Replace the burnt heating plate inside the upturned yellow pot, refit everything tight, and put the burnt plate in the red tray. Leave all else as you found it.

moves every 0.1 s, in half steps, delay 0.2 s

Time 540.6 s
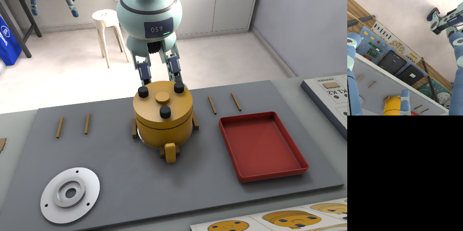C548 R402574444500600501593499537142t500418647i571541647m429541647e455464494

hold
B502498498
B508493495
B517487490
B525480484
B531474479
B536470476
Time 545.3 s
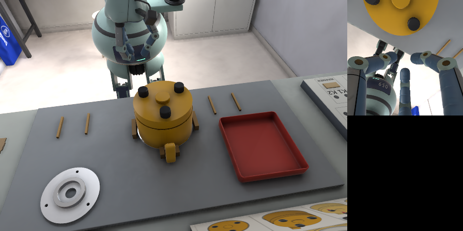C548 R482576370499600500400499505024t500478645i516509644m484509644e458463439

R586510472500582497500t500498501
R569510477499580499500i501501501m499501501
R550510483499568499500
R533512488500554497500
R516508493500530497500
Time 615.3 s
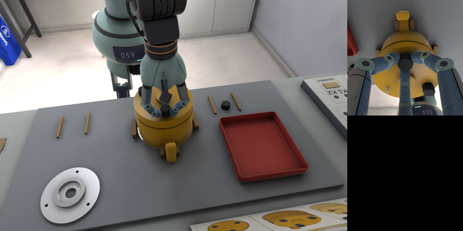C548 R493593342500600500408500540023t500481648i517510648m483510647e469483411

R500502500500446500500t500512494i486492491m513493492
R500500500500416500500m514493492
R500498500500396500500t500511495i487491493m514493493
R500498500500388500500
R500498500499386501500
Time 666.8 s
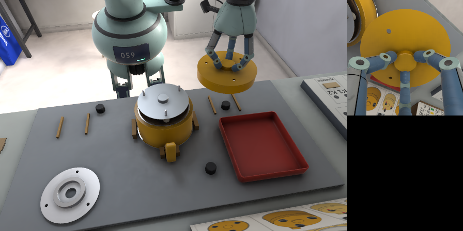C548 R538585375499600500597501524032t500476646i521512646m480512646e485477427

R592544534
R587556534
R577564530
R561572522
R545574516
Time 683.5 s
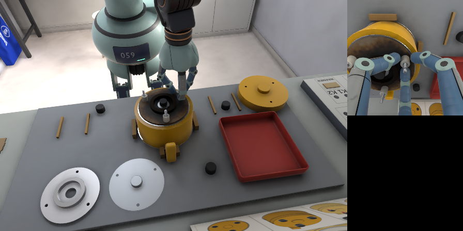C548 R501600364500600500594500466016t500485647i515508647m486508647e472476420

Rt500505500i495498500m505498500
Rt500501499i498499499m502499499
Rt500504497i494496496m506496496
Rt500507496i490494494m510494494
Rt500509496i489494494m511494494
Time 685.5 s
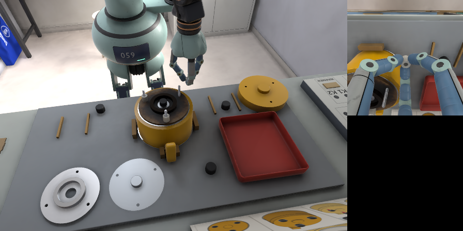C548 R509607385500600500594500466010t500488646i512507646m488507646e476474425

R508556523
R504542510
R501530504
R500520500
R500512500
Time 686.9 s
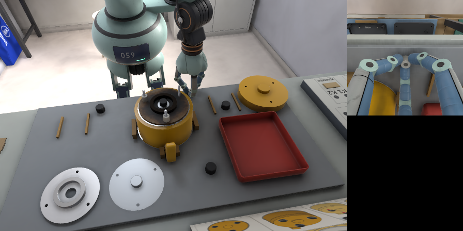C548 R510623391500600500594500466014t500486647i514508647m487508646e484482419

R500488500t500494500i505503500m495503500
R500478500i502502500m497502500
R500466500
R499452499
R497440494
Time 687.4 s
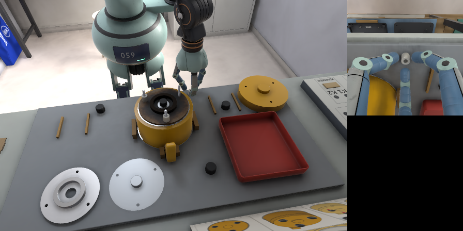C548 R510617391500600500594500466025t500480647i518511646m482510646e482479422

R494426481
R488416467
R481418450
R475424435
R471438425
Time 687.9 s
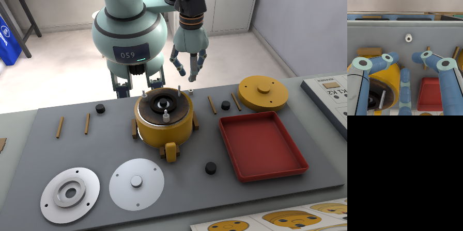C548 R507595382500600500594500466025t500480647i518511646m482510646e472470430

R469450417
R465464410
R465476407
R465494407
R468510410
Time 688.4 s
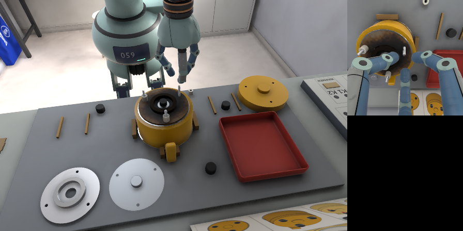C548 R499585360500600500594500466025t500480647i518511646m482510646e468472424

R473526427499500501500
R479536448
R488536470
R496530487
R500518497
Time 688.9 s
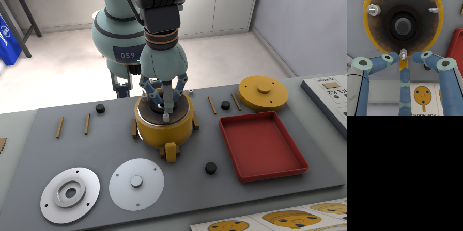C548 R493592342500600500594500466025t500480647i518511646m482510646e468482412

hold
hold
hold
R500508500
R501518499
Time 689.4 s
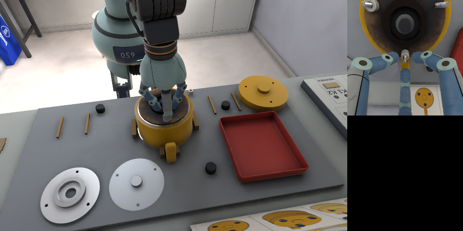C548 R493594342500600500594500466025t500480647i518511646m482510646e469483411

R501522499
R500522500
R500518500
R500514500
hold
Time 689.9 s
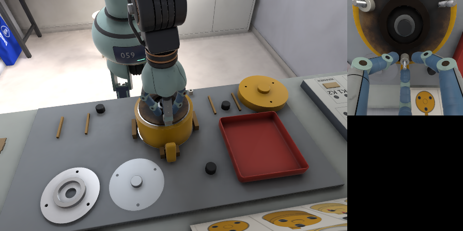C548 R493599342500600500594500466025t500480647i518511646m482510646e469485409

hold
hold
Rt500505500i496497500m504498500
hold
Rt500505500i496497500m504498500
Rt500505500i496497500m504497500
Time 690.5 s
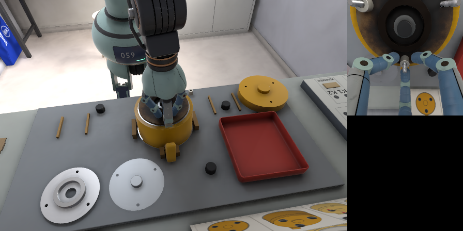C548 R493600342500600500594500466018t500484647i515509647m485509646e470485408

Rt500505500i496498500m504497500
Rt500501500i496498500m504497500
Rt500502498i497498498m503498498
Rt500506497i493496496m507496496
Rt500510496i490494494m510494494
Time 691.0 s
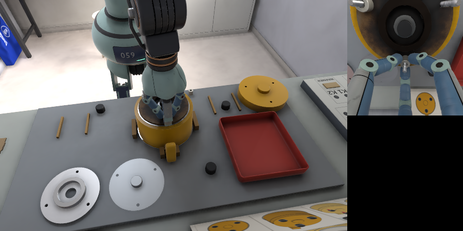C548 R493600342500600500594500466012t500486647i512507647m487507647e470485408

Rt500510496i489494494m511494494
R500496500t500509496
R500490500
R500480500
R500468500i490493494
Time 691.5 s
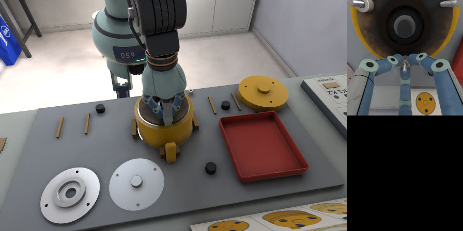C548 R493598342500600500594500466011t500487647i511507646m488507646e469485409

R500458500
R500448500
R481454506t500507496i491494495m508494495
R450476519t500506497i493495496m507495496
R421500527
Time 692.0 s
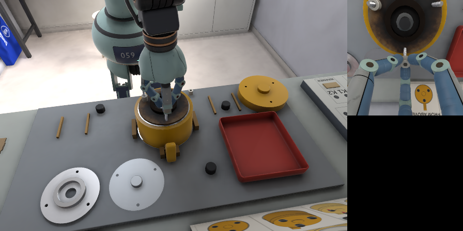C548 R492588343500600500594500466011t500487647i512507646m488507646e467480414

R407522532t500506497
R404538532
R407548532
R414558531t500508496i491495495m508495495
R418568527i490494494m509494495
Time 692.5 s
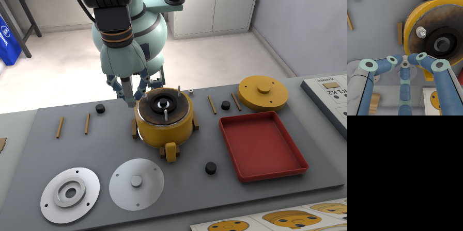C548 R468594351500600500594499466011t500487647i512506646m488507646e458475417

R430574524t500509496m510494495
R447578519
R464572511
R480562505m510494494
R491550503
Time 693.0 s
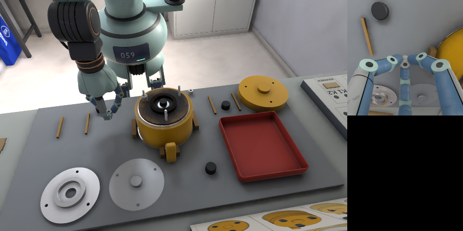C548 R451614356500600500594500466011t500487646i511506646m488507646e451482409

R499534501t500507496i492494495m508495495
R500520500t500506497i494495496m506496496
R500512500m506496497
hold
Ri493495496
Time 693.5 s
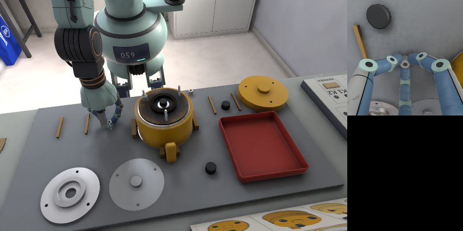C548 R449623357500600500594500466011t500487646i512506646m488507646e451487404

R500502500t500507497i491495496m508495496
Rt500508496i490494495m509494495
Rt500509496m510494495
Rt500504498i495497497m505497497
R500500500t500499500i501500500m500500501
R500498500t500497500i502501500m498501500
Rt500496500i503502500m496502500
R500496500t500494500i505503500m495503500
R500492500i504502500m496502500
R501484501
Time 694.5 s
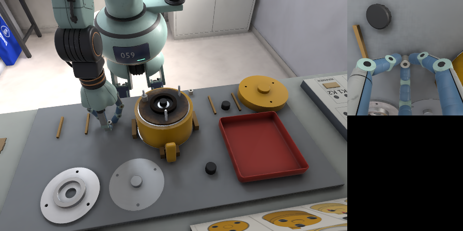C548 R449623357500600500594500466017t500483646i514508646m486509646e451486404

R501474501
R503460500
R506448500
R517436503
R532426505
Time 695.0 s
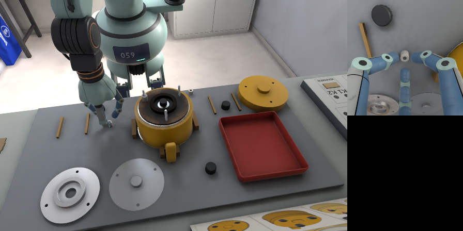C548 R450613357500600500594500466025t500480646i518510646m482510646e451481410

R546422506
R558424506
R566434507
R576442508
R573466508501498499500
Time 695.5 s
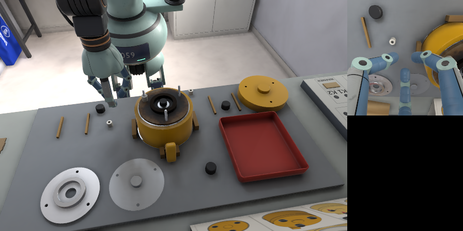C548 R462595358500600499594500466025t500479646i518510646m482510646e456471423

R561498506
R541522503
R520530501
R507524502
hold
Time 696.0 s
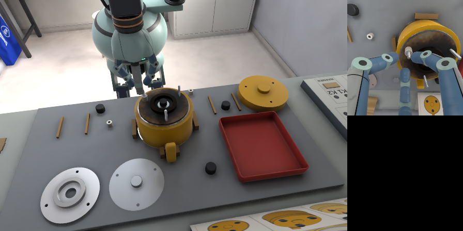C548 R477593360500600500594500467025t500479646i518510646m482510646e461472423

hold
hold
R500510500
R501518499
R501522499
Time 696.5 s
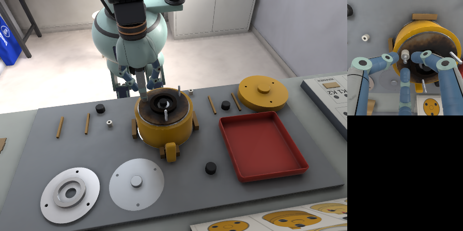C548 R478595360500600500594500467025t500479646i518510646m482510646e461472422

R500522500
R500518500
R499512499
R500506500
R500502500
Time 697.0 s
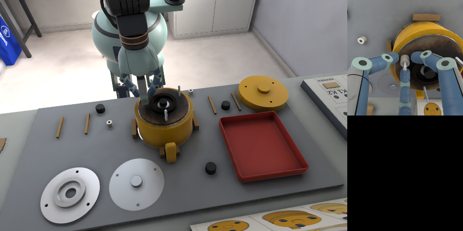C548 R478600360500600500594500467025t500479646i518510646m482510646e462474419

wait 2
Rt500504500i496498500m504498500
hold
Rt500504500m504498500
Rt500504500i496498500m504498500
Rt500504500i496498500m504498500
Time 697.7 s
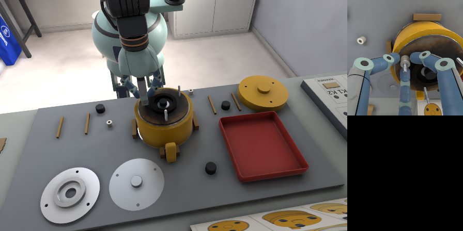C548 R478600360500600500594500467018t500483646i515508646m485509646e462475419

Rt500504500i496498500m504498500
Rt500501499i498499499m502499499
Rt500504497i494497496m506496496
Rt500507496i490494494m510494494
Rt500508496i490494494m510494494
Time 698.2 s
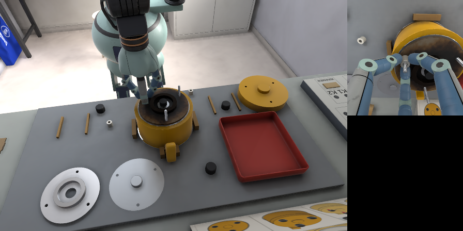C548 R478600360500600500594500467012t500486646i512507646m488507646e462475419

hold
R500492500
R500484500
R500474500
R500464500
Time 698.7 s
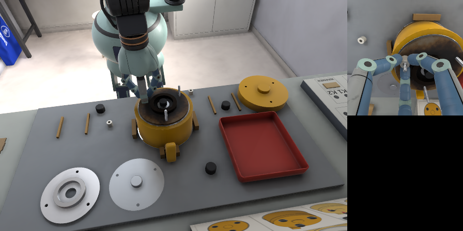C548 R478598360500600500594500467011t500486646i511506646m489506646e462474420

R500452500
R497452503
R477482513
R454520521
R444550525
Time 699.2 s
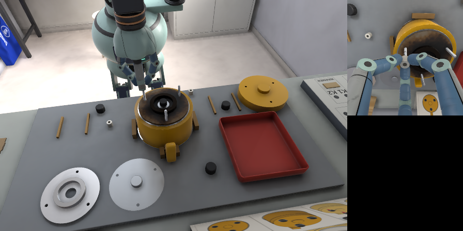C548 R474590362500600500594500467011t500486646i511506646m489506646e460469426

R444566525
R444572525
R447574525
R451572524
R458566520
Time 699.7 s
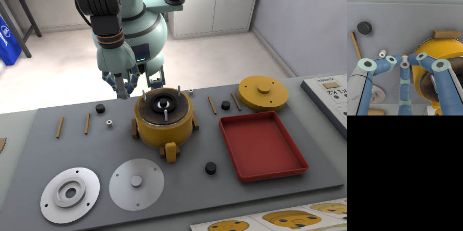C548 R459608369501600500594500467011t500486646i511506646m489506646e455473420

R470558515
R481548509499500501500
R490534504
R497522500
R500514500i492494495
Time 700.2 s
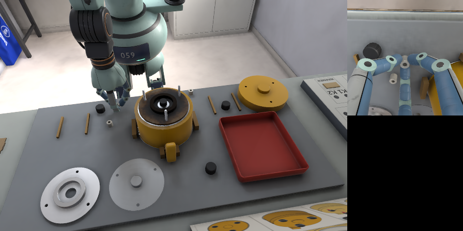C548 R453621372500600500594500467011t500486646i511506646m489506646e453480411

R500510500
hold
hold
Rt500506498i493495497m506496497
Rt500502499i498498499m502499499
R500500500t500499500i501501500m499501500
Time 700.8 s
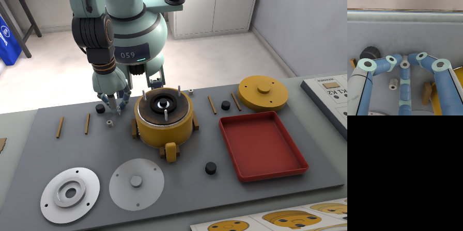C548 R453623372500600500594500467013t500485646i513507646m488507646e453481409

Rt500497500i503502500m497502500
Rt500497500
hold
Rm498501500
Rt500499500i501501500
R500498500t500499500m498501500
R500492500i501501501m498501501
R500488500
R500478500t500499501
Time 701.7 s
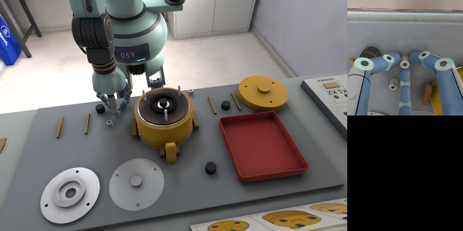C548 R453623372500600500594500467020t500482646i516509646m484509646e453481410

R501468501
R503454500500496500500
R504438499500490500500
R510422496500484500500
R520408492501482501500
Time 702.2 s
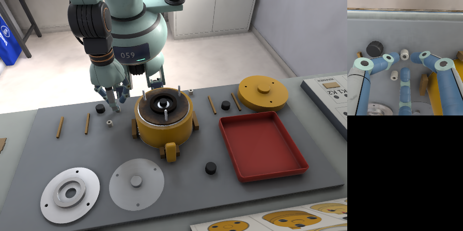C548 R453613371500600499595500469022t500481647i516509647m483510647e453474418

R536406486501482501500
R553414478500482500500
R570434467501480499500
R585456462501480499500
R595486458501482499500
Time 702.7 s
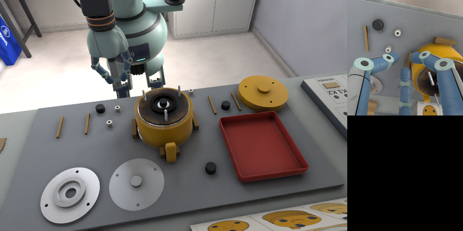C548 R465588367500600499599500487022t500481647i516509647m483510647e456467431

R591508459500482500500
R578522466500482500500
R560530474500482497500
R540530482500484497500
R523526489499488499500
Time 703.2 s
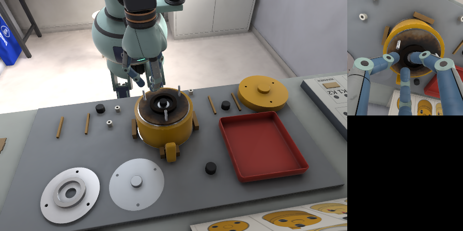C548 R486589358499600500600501503022t500481647i516509647m483510647e465473422

R510516496
hold
hold
hold
R499508499
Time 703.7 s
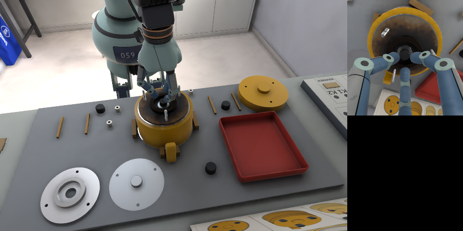C548 R491594356500600500599500511022t500481647i516509647m483510647e467475419

R499518499
R500522500
R500522500
R500518500
R500512500
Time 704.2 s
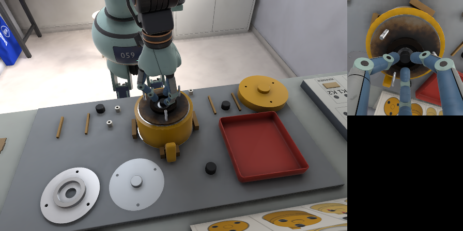C548 R491597356500600500599500510022t500481647i516509647m483510647e467477417

R500506500
hold
hold
Rt500506500i495497500m504497500
hold
Rt500506500i495497500m505497500
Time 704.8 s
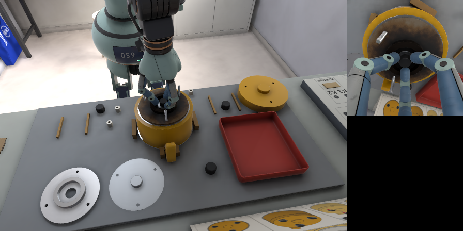C548 R491600356500600500599500510018t500484647i515508647m485509647e468478416

Rt500503498i496498498m503498498
Rt500506496i492495495m507496495
Rt500509495i488493493m511494493
R500496500t500510495i488493493m512493494
R500488500
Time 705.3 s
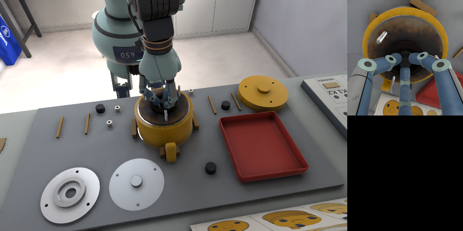C548 R491600356500600500599500510015t500485647i513508647m486508646e468478416

R500478500
R500468500t500509496m511494494
R490460495
R471460489
R446474480
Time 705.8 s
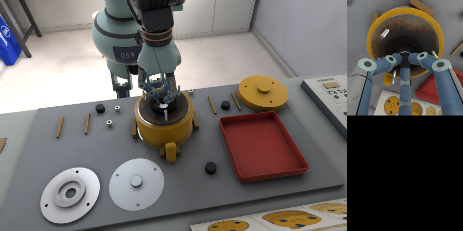C548 R489592355500600499599500511015t500485647i513508647m486508646e466475419

R422496469
R411518463
R408536463
R415550467
R422562469
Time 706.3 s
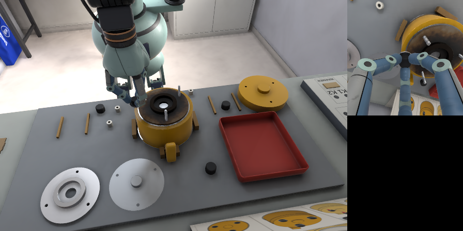C548 R469593347501600500599499510015t500485647i513508647m486508646e458477415

R433570472
R451574480
R469570488
R483562494
R492548497
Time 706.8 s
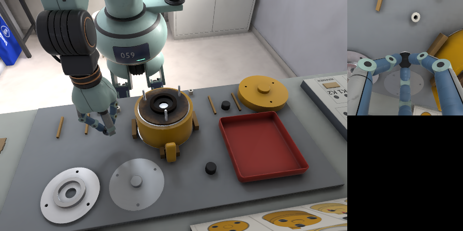C548 R454612340501600500599499511015t500485647i513508647m486508646e452488403

R499532499
R500520500
R500512500
R500506500
hold
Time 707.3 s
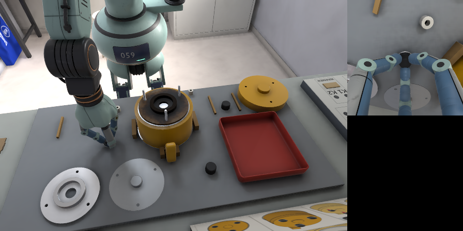C548 R452621340500600500599500510015t500485647i513508647m486508646e452493399

hold
Rt500505498i494496497m505497497
Rt500501500i499500500m501500500
Rt500498500i502501500m498501500
Rt500496500i504502500m497502500
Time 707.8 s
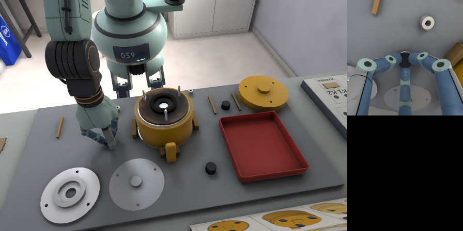C548 R452621340500600500599500510016t500484647i514508647m485509646e452493398

Rt500489499i510505499m491505499
Rt500478500i519511500m481511500
Rt500471500i525515500m475514500
Rt500479500m481511500
hold
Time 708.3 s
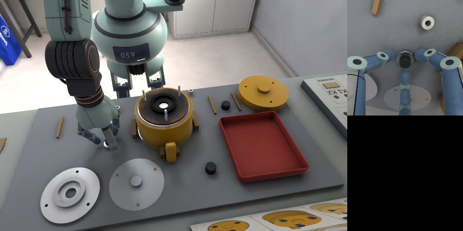C548 R452621340500600500599500510058t500462647i531518647m468519647e452493398

Rm496502500
hold
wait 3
R500496500
R500492500
R500486500
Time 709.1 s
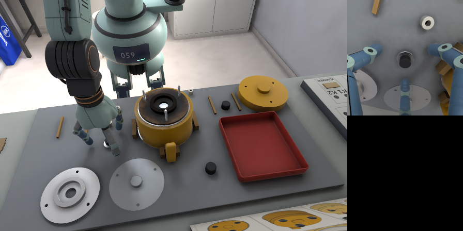C548 R452620340500600500599500510082t500451647i542525647m458524647e452493399

R500480500
R506468503500496500500
R515454508500492500500
R531444512501488501500
R545432519501486501500
